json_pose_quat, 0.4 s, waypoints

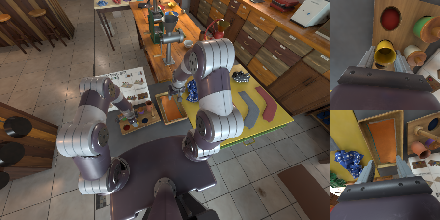R 415 -216 232, 16 0 -99, 0 100 0, 60. L 391 103 65, 0 0 -100, 100 9 0, 54. Base. Camera 6 -20 845, 47 -14 -87, -30 -96 0
{"right": {"position": [0.415, -0.216, 0.232], "rotation": [0.079, 0.001, 0.997, 0.000], "gripper": 0.060}, "left": {"position": [0.391, 0.103, 0.065], "rotation": [0.002, 0.674, 0.738, 0.001], "gripper": 0.054}, "base": [0.000, 0.000, 0.000]}

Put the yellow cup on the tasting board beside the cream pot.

{"left": {"position": [0.391, 0.103, 0.057], "gripper": 0.049}}
